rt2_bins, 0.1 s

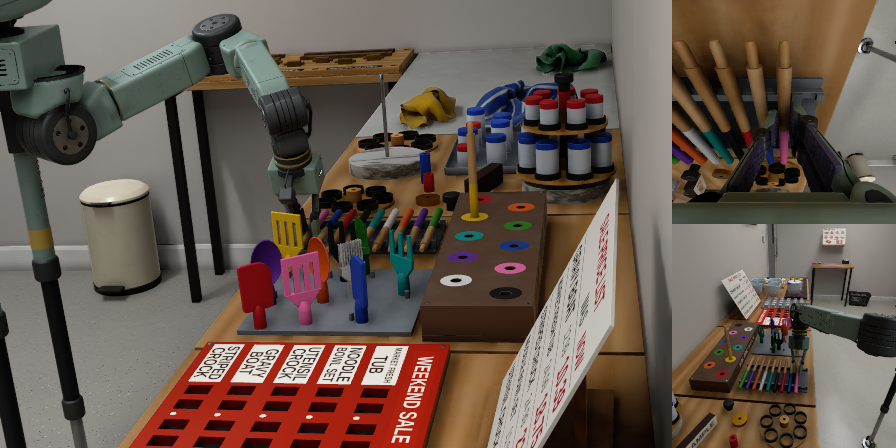R 661 -14 34, 4 32 -95, -99 13 0, 13. Base. Camera 948 -1878 655, -12 94 -31, 99 10 -8

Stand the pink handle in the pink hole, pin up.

0 129 128 134 128 126 130 255 128 128 128
